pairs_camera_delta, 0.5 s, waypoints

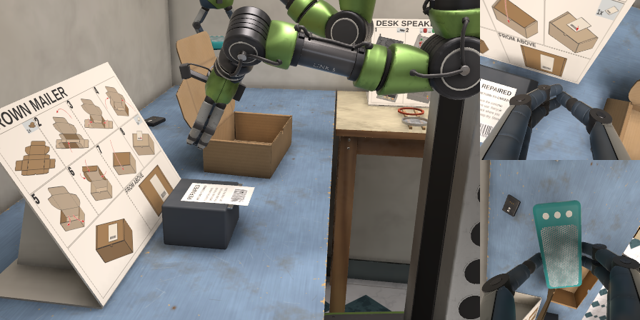R -61 -321 1428, 0 93 36, 98 -8 20, 50, tips 0 -31 144, 12 35 146, -12 35 146. L -82 -41 1020, -42 85 31, -2 -35 94, 0, tips 0 3 144, 12 -5 146, -12 -5 146. Base. Camera 1252, -1 -94 -35

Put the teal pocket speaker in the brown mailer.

R: position x=+90 y=+66 z=-141 rotation rx=-0.7 ry=-32.6 rz=-12.6 grip=-14 thumb thumb_x=+0 thumb_y=+28 thumb_z=-10 index index_x=+0 index_y=-25 index_z=-6 middle middle_x=+0 middle_y=-26 middle_z=-6 | L: position x=+0 y=+0 z=+0 thumb thumb_x=+0 thumb_y=+0 thumb_z=+0 index index_x=+0 index_y=+1 index_z=+0 middle middle_x=+0 middle_y=+0 middle_z=+0 | base forward=+0 left=+0 turn_left=+0.0
